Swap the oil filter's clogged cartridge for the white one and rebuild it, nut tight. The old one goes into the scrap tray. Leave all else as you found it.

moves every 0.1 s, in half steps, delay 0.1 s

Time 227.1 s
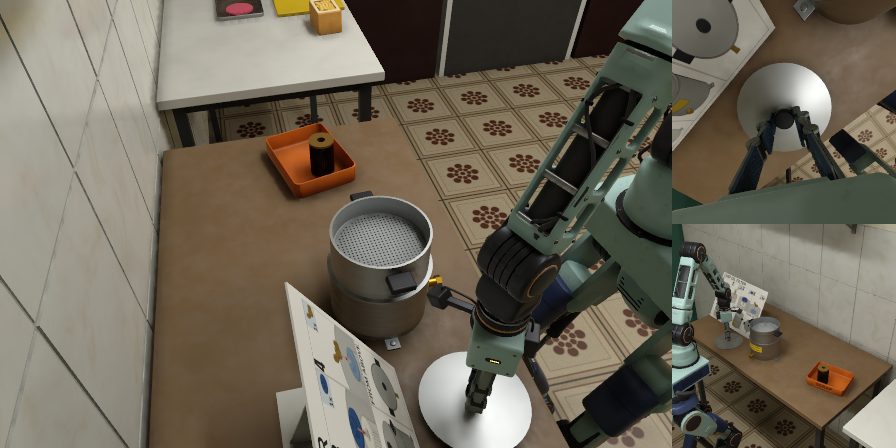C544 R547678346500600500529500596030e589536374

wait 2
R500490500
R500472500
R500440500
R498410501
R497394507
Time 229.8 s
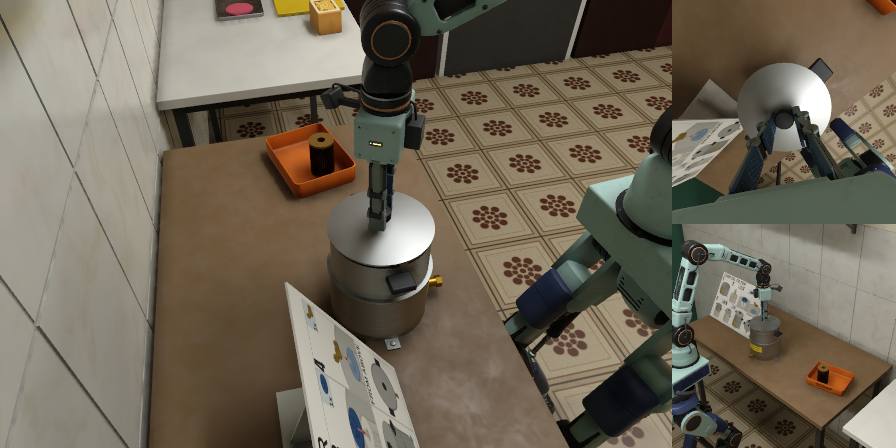C544 R513634396500600500529500596030e594528396

hold
hold
R500504500500500500522
hold
hold
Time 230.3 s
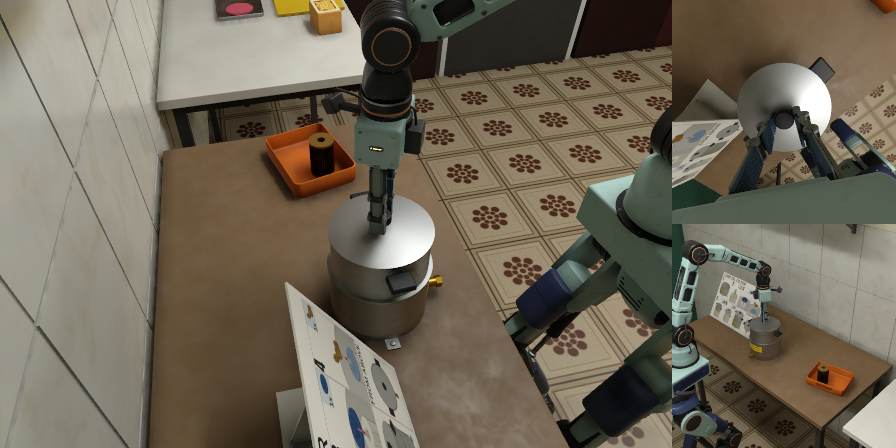C544 R513635396500600500529500596034e593528396

hold
hold
hold
R500486500
R500464500
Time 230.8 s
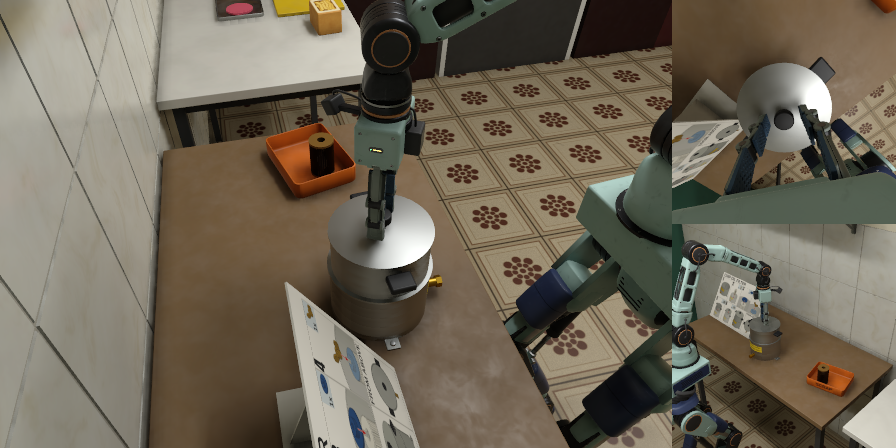C544 R513635396500600500529500596052e593528396

R506438501500500500528
R517418501
R533412503
R548422504
R548440504
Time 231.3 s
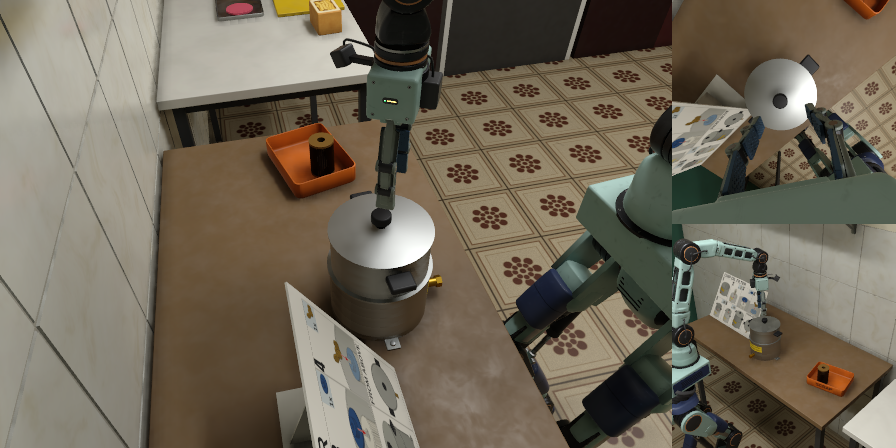C544 R518616396500600500529500596080e602525398

R535464503
R522480500
R512490500
R506496501
hold
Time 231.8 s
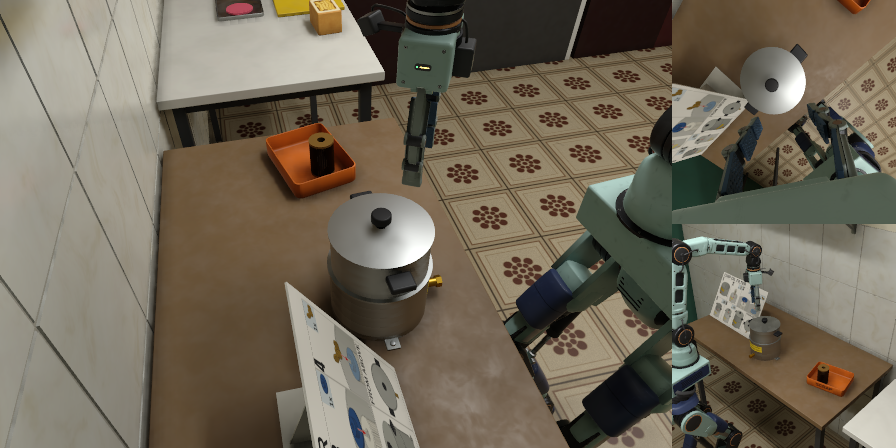C544 R526608396500600500529500596080e612522401

R500500500
hold
hold
hold
hold
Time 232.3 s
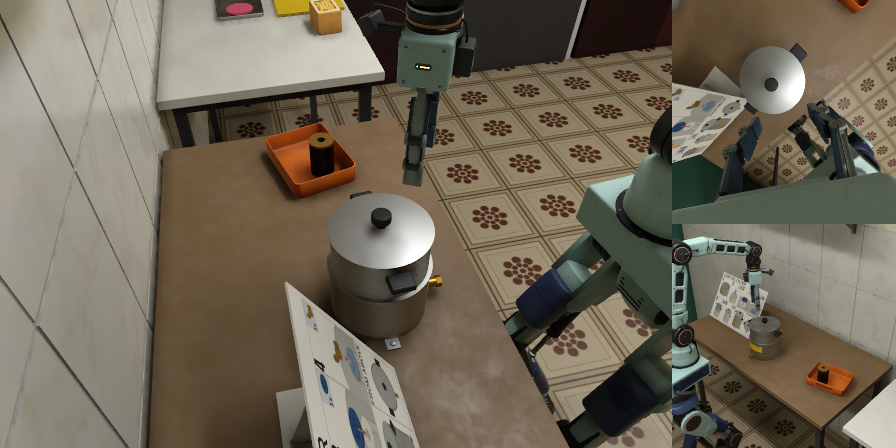C544 R526608397500600500529500596080e612522401

hold
hold
hold
hold
hold
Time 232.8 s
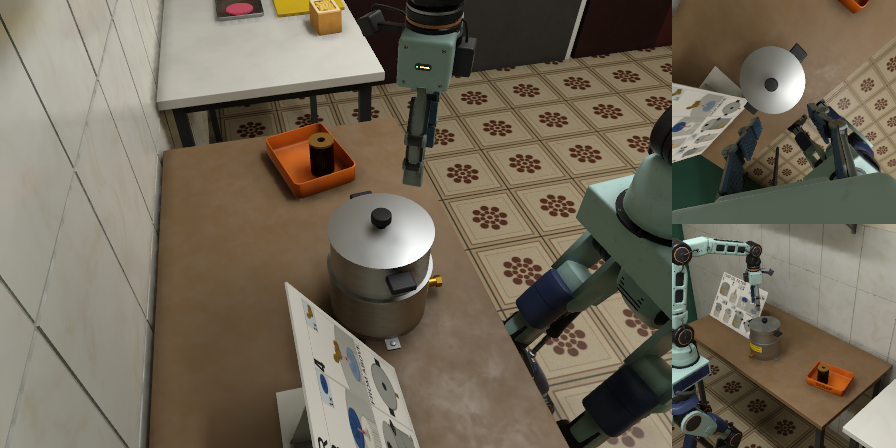C544 R526608397500600500529500596080e612522401

done
